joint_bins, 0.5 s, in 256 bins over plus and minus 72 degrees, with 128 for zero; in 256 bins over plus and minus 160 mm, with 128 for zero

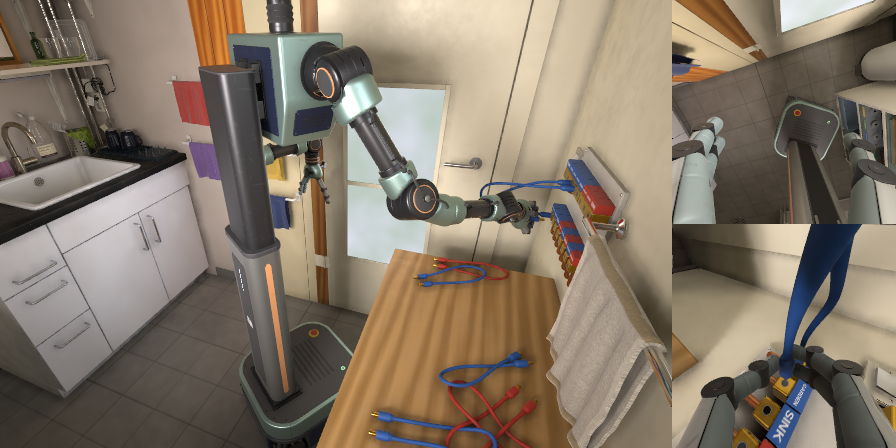R joints 13 28 65 61 -22 -59, 665 -458 966, 88 3 -47, 43 39 82, 8, tips 0 -11 144, 12 12 146, -12 16 146. L joints -27 6 122 5 -95 107, 272 255 893, 0 0 -100, 25 -97 0, 126, tips 0 75 145, 12 -74 147, -12 -74 147. Torso joints 880. Base. Camera -400 -880 1523, 49 71 -51, 82 -58 -2

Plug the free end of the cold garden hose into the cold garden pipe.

128 128 128 127 128 128 0 128 128 128 128 128 128 128 128 128 128 128 128 128 128 128 255 128 128 128 128 128 128 128 128 128 128 128 128 128
